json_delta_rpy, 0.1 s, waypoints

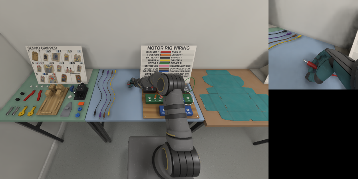R 614 201 -2, 4 52 -86, 100 -8 0, 7, tips 15 24 90, 15 51 91, 5 36 63. Base. Head 0 52. Camera 14 159 703, 62 0 -79, 0 -100 0

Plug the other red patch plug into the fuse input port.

{"arm": {"position": {"x": 0.2, "y": 0.3, "z": 19.4}, "rotation": {"roll": 0.2, "pitch": 0.2, "yaw": -0.2}, "grip": 0.01, "thumb": {"thumb_x": -0.5, "thumb_y": 3.0, "thumb_z": 0.0}, "index": {"index_x": 0.1, "index_y": -5.0, "index_z": 0.0}, "middle": {"middle_x": 0.0, "middle_y": 0.1, "middle_z": -0.5}}, "base": {"forward": -0.2, "left": -0.8, "turn_left": 0.0}, "head": {"pan": -0.3, "tilt": 0.1}}
